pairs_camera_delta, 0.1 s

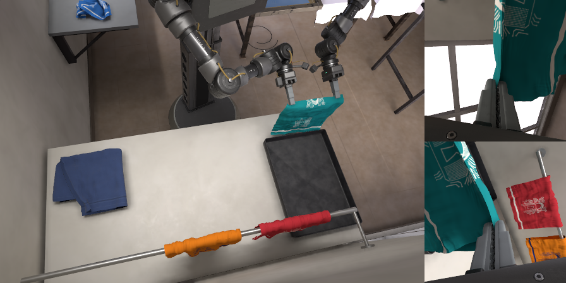R 335 -166 1169, 22 97 3, -1 3 -100, 2. L 538 -199 1199, 22 97 4, 1 -4 100, 2. Base. Camera 2089, 7 -40 -91

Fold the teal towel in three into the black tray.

R: position x=-1 y=+0 z=+5 rotation rx=+0.0 ry=+0.0 rz=+0.2 grip=+1 | L: position x=+0 y=+0 z=+4 rotation rx=-0.3 ry=+0.2 rz=-0.3 grip=-2 | base forward=+0 left=+0 turn_left=+0.0
